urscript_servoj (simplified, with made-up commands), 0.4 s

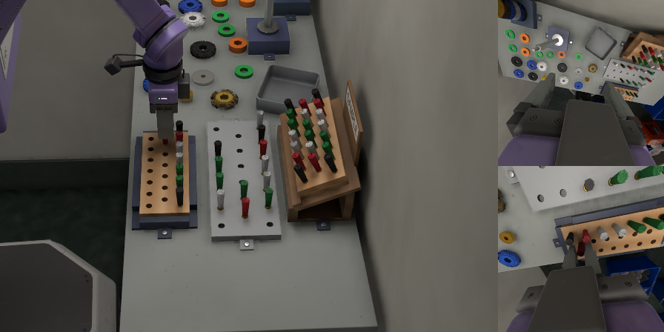R joints 150 -9 27 119 -4 -35 52, 392 -72 69, 0 -1 -100, -6 -100 1, 18. L joints 140 2 21 53 20 -108 51, 604 160 338, 0 0 -100, 0 -100 0, 94. Torso joints 686. Base. Camera 377 -1230 1082, 11 71 -69, 99 -12 3
right: servoj([2.6105, -0.1588, 0.4723, 2.0809, -0.0684, -0.6173, 0.9001])
right: rq_move(206)
left: servoj([2.4361, 0.0298, 0.3749, 0.9246, 0.3426, -1.8873, 0.8821])
left: rq_move(0)
set_torso([0.686])
set_base([0.000, 0.000, 0.0000])

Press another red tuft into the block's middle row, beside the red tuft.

right: servoj([2.6392, -0.1240, 0.4552, 2.1103, -0.0720, -0.6296, 0.8809])
left: servoj([2.4344, 0.0301, 0.3746, 0.9230, 0.3425, -1.8874, 0.8813])
set_base([0.000, 0.000, 0.0003])
